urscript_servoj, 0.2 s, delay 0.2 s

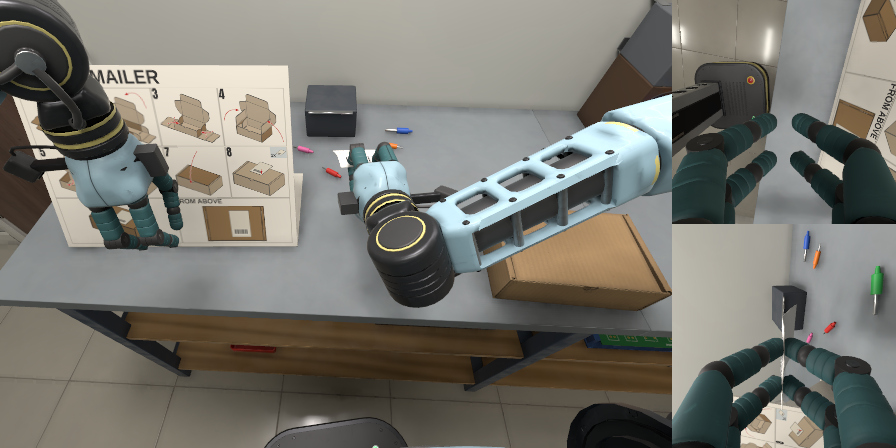R joints 105 38 -115 142 -162 95 112, 476 -92 174, 94 0 -34, -34 0 -94, 0, tips 19 -6 130, 19 6 130, -19 4 130, -19 -8 130. L joints 113 55 -97 118 -70 96 64, 388 191 174, -7 0 -100, 100 0 -7, 11, tips 19 14 131, 19 -13 131, -19 -14 131, -19 13 131. Torso joints 634. Base. Head -7 53. Camera 129 -2 505, 59 -8 -80, -13 -99 1
servoj([1.8359, 0.6570, -2.0088, 2.4759, -2.8282, 1.6538, 1.9599]) # right
rq_move(255) # right
set_thumb([0.019, -0.006, 0.130]) # right
set_index([0.019, 0.006, 0.130]) # right
set_middle([-0.019, 0.004, 0.130]) # right
set_ring([-0.019, -0.008, 0.130]) # right
servoj([1.9645, 0.9547, -1.6949, 2.0665, -1.2189, 1.6688, 1.1092]) # left
rq_move(230) # left
set_thumb([0.019, 0.014, 0.131]) # left
set_index([0.019, -0.013, 0.131]) # left
set_middle([-0.019, -0.014, 0.131]) # left
set_ring([-0.019, 0.013, 0.131]) # left
set_torso([0.634])
set_base([0.000, 0.000, 0.0000])
set_head([-0.1255, 0.9292])

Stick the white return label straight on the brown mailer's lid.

servoj([1.8371, 0.6603, -2.0098, 2.4808, -2.8299, 1.6553, 1.9607]) # right
set_thumb([0.019, 0.003, 0.125]) # right
set_index([0.019, -0.008, 0.123]) # right
set_middle([-0.019, -0.009, 0.123]) # right
set_ring([-0.019, 0.005, 0.124]) # right
servoj([1.9664, 0.9536, -1.6939, 2.0702, -1.2180, 1.6695, 1.1133]) # left
rq_move(228) # left
set_index([0.019, -0.014, 0.131]) # left
set_base([-0.031, -0.075, -0.0492])
set_head([-0.1282, 0.9292])
